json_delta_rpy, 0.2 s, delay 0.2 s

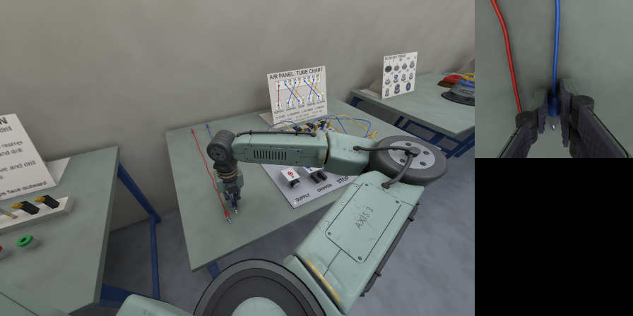R 522 131 839, -5 -12 -99, 59 -81 6, 12. Base. Camera 234 25 1354, 69 21 -69, 30 -95 0

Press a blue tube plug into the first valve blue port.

{"arm": {"position": {"x": 1.7, "y": -5.1, "z": 22.8}, "rotation": {"roll": 1.0, "pitch": -1.3, "yaw": 0.0}, "grip": 0.00}}
